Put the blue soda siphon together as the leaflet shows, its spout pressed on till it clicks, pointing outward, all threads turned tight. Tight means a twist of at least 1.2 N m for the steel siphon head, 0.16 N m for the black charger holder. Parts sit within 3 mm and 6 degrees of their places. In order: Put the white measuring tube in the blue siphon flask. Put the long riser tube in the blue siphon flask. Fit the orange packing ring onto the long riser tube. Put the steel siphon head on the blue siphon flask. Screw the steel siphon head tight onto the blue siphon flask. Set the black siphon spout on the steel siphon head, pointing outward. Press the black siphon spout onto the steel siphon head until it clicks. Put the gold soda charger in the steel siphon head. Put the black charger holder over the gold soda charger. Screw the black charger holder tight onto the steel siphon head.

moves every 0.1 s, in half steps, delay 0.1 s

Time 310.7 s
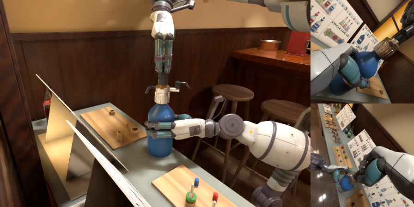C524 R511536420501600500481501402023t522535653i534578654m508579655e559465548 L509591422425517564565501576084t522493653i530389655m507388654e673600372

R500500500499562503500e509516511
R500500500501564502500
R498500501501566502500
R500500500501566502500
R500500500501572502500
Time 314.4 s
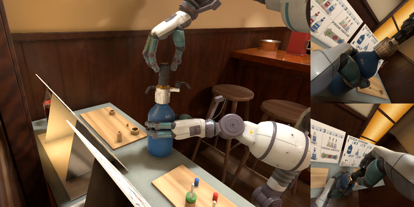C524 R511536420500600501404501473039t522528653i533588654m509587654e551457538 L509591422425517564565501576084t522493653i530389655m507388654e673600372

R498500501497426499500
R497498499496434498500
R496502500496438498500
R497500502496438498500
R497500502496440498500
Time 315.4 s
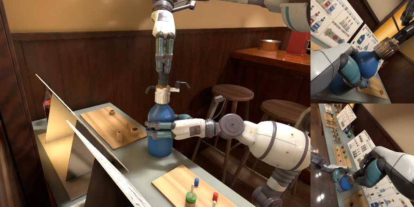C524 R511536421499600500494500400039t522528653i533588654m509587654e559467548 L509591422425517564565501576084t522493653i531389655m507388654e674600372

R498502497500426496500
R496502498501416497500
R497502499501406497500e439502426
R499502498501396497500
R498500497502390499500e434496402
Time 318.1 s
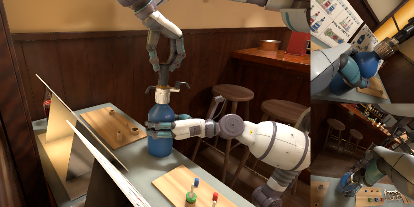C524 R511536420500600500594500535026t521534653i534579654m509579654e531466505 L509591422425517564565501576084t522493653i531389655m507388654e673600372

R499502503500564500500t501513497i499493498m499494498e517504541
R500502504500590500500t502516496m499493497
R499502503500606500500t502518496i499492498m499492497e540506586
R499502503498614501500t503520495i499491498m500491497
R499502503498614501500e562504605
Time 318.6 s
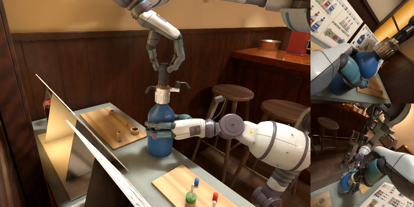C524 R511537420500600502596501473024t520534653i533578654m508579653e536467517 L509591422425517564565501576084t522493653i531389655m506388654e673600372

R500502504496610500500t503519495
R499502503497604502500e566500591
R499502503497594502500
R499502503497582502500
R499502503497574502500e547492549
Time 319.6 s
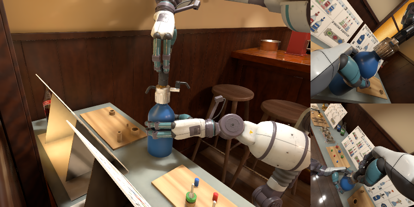C524 R511536421501600500466500406024t521535653i534579654m509579654e561466550 L509591423425517564565501576084t522493653i531389655m506388654e673600372

R500502500501564502500
R500502500501566502500
R500502500501568502500
R500502500501574502500
R500502500501578502500
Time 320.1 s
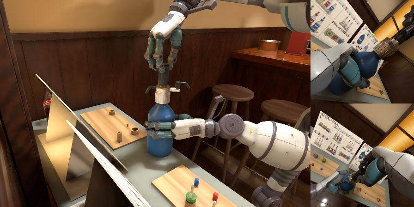C524 R511536421501600499422500437024t521535653i534579654m509579654e559467549 L509591423425517564565501576084t522493653i530389655m506388654e673600372

R500502500503584501500e445478432
R500502500503594501500
R499504498504602500500e425470393
R501504497504608500500
R501502497504610500500e433476375
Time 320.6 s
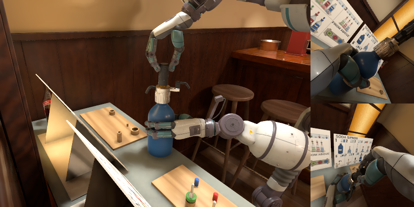C524 R511537421500600497402501522024t521535653i534579655m509579654e545462530 L509591423425517564565501576084t522493653i530389655m506388654e674600372

R499502498506600499500e451446383
R499502498506582499500e471424397
R500502500504548500500
Re496478472
Rt502515496i498492497m499492497
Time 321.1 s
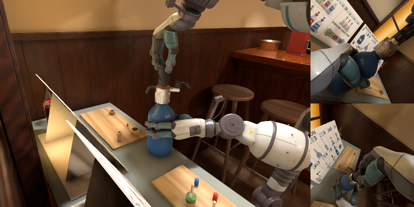C524 R511537420499600499447500585024t521535653i534579654m509579654e534451506 L509591422425517564565501576084t522493653i530390655m506388654e673600372

R498502501502500499500t503517495i498491497m499491497
Rt502510497i499494498m500495498
Rt500503500i500498500m500499500
Rt499500500i500501500m501501500
Ri500501500m500501500
Rt500500499i500501500m500501500
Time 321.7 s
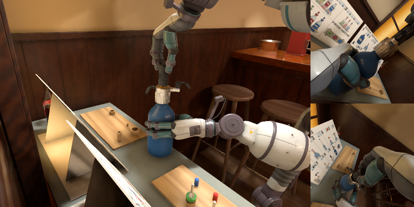C524 R511537420499600500448500586027t521533653i534579654m509580654e534449505 L509591423425517564565501576084t522493653i530389655m506388654e673600372

Ri500501500m500501500
Rt500497500i500504500m500504500
Rt500494500i500508500m500508500
hold
Rt500498500i500504500m500504500
R500500500500492500500
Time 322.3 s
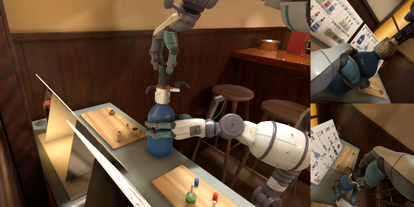C524 R511537420499600500448500586041t521527653i534588654m509588654e534449505 L509591423425517564565501576084t522493653i530389655m506388654e673600372

R498498501500462500500
R498498501500428500500
R501498502499404498500e542504589
R502500503497394499500
R500500504497392499500e567524621
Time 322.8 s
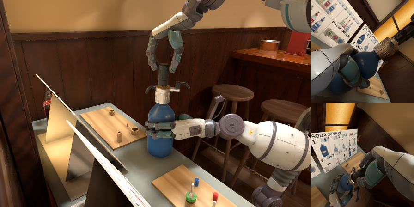C524 R511537420500600500410500543040t521528653i534588654m509588654e539450516 L509591422425517564565501576084t522493653i530389655m506388654e673600372

R499502503497396499500
R498500501496404500500
R498502501496414500500e560538585
R498500501496420500500
R498500501496428500500
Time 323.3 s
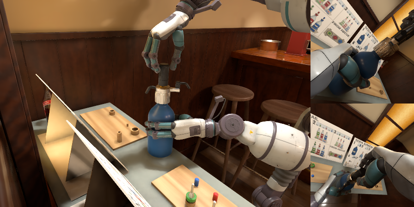C524 R511537421500600501410501456040t521528653i534588654m509588654e555458542 L509591422425517564565501576084t522493653i530389655m506388654e673600372

R498500501495434499500e532516535
R497500502496436498500
R496500500497438499500
R497502499499440498500
R497500499498442497500e492528498
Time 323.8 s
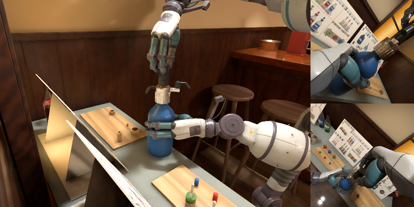C524 R511536421500600500447500415040t521528653i534588654m509588654e562461550 L509591422425517564565501576084t522493653i530389655m506388654e673600372

R497500499498440497500e485540495
R498502501499436498500
R497502499499432498500
R496500498499430498500
R497502499501424497500
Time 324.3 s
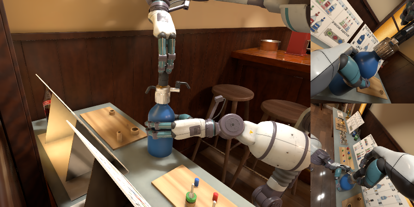C524 R511536421499600500503500400040t521528653i534588654m509588654e557468547 L509591422425517564565501576084t522493653i530389655m506388654e673600372

R499502498501412497500e444500435
R498502497501402497500
R498500497502394496500e434496404
R498502497502390496500
R500500496503388498500e440490396
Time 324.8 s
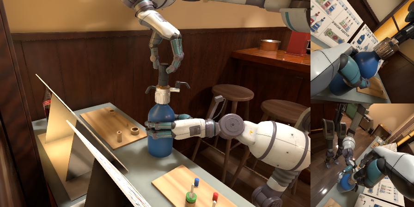C524 R511537421500600499577500437040t521528653i534588654m509588654e543469529 L509591422425517564565501576084t522493653i530389655m506388654e673600372

R501504497504390500500e448478398
R499500498504400500500e462476413
R499496498504420500500
R500502500503456498500
hold
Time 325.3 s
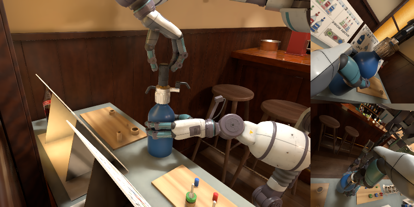C524 R511536420500600499596500529040t521528653i534588654m509588654e532466508 L509591422425517564565501576084t522493653i530389655m506388654e673600372

Li498523500m501511499
R500500500503500501500
Rt500502500i500498500m500498500
Rt500505500i500495500m500496500
Rm500496500
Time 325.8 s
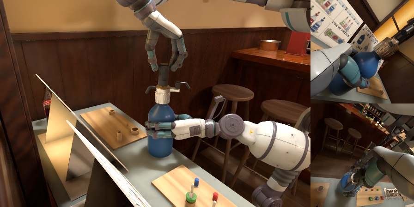C524 R511536421500600501595500531039t521528653i534587654m509588654e531466506 L509591422425517564565501576084t522493653i530389655m507388654e673600372

Ri500495500m500496500
Rt500503500i500495500m500496500
Rt500498500i500495500m500496500
Ri500495500m500496500
R500502500i500495500m500495500
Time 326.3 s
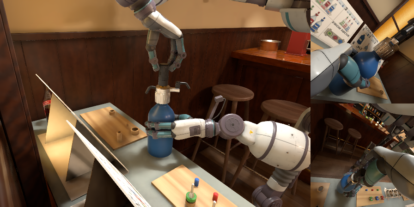C524 R511536421500600501595500531028t521532653i534580655m509581654e531466506 L509591422425517564565501576084t522493653i530389655m507388654e673600372

Rt500501500i499499500m500499500
Rt501509499i499497499m500498499
Rt501516497i499494498m500495497
Rt502520495i499491497m499492496
R497502499500510500500m499491496
R499502498500542500500t502520495i498489497m499489497e510498526
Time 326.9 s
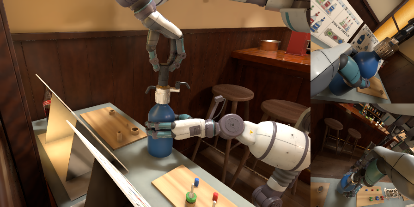C524 R511537421500600501595500531024t521534653i534577654m509579654e531466506 L509591422425517564565501576084t522493653i530389655m507388654e673600372

R499502498501576502500
R498502501499598503500e533506573
R499502503498608501500m500490496
R499502503497612499500e555506600
R497502502498612501500
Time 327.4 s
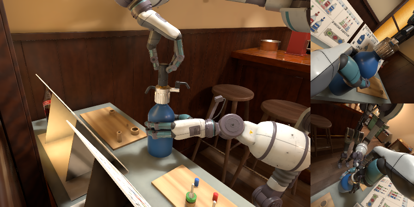C524 R511537420500600503592501461023t522534653i534576655m508578654e538467520 L509591422425517564565501576084t522493653i530389655m507388654e673600372

R497502502497606502500e565500594
R499502503497600502500
R499502503497588502500
R499502503497578502500e549494553
R498502501498572504500
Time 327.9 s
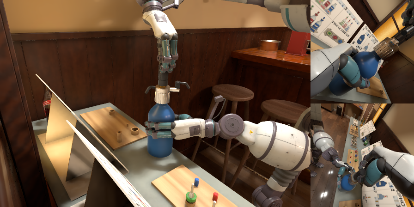C524 R511536420502600502522501402023t522534653i534576655m509578654e553466542 L509591422425517564565501576084t522493653i530389655m507388654e673600372

R498502501499568503500
R499502503499564503500
R499502503499562503500
R501502502499560503500e511510512
R501502502501562502500e502528508
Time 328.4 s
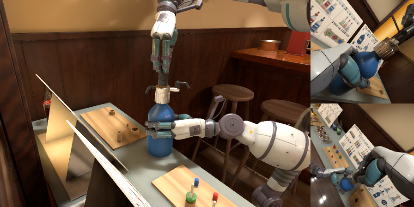C524 R511536420502600500460500409023t522534653i534576655m509578654e561464550 L509591423425517564565501576084t522493653i530389655m507388654e673600372

R498502501501566502500
R498502501501568502500t500520495
R499502503501572502500
R501502502503578501500
R500502500504582502500
